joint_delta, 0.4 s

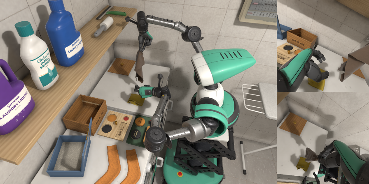R joints 160 11 -141 54 138 -115 125, 526 -175 389, 9 34 -94, -25 -90 -35, 0, tips 15 37 126, 24 49 125, 6 48 126, -10 43 56, -22 42 51. L joints 106 42 -92 136 27 -75 157, 484 -35 185, 43 -75 -49, -87 -50 0, 40, tips 15 -20 124, 24 -74 125, 6 -74 125, -10 -40 66, -22 -39 59. Torso joints 195. Base. Camera 243 861 1043, 20 -69 -70, -96 -28 0

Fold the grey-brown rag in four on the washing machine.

R499502500505500503502500t501517494i498494498m499492496r500500500l500500500 L475458486363486703428499t500500500m500500499r500500500l500500500 T502 B500500500
